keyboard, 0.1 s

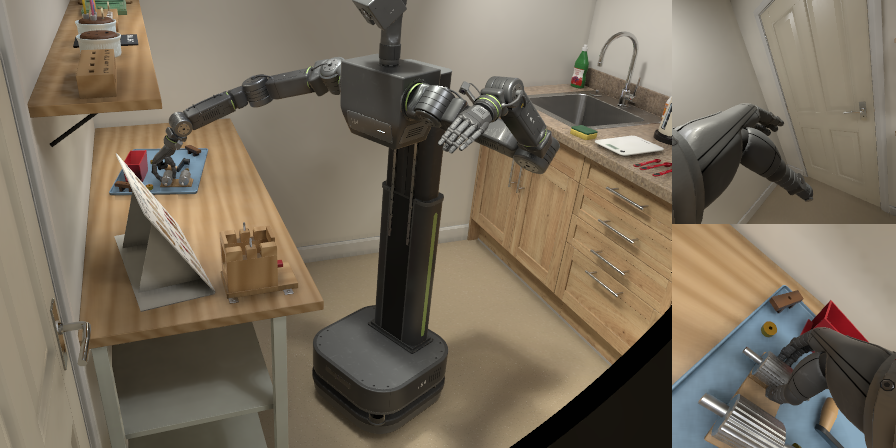R -583 891 2012, 18 98 1, -98 18 -8, 33, tips 13 15 105, 20 60 105, 6 61 105, -9 34 56, -18 33 50. L 252 473 1268, -59 79 -19, 28 42 86, 81, tips 13 10 103, 18 -89 104, 3 -90 105, -11 -90 102, -24 -88 86. Base. Camera 924, 1 47 88, 100 -2 0

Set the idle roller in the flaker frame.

R> x18 thumb 1 7 -4 index 0 -3 -1 middle 0 -4 -2
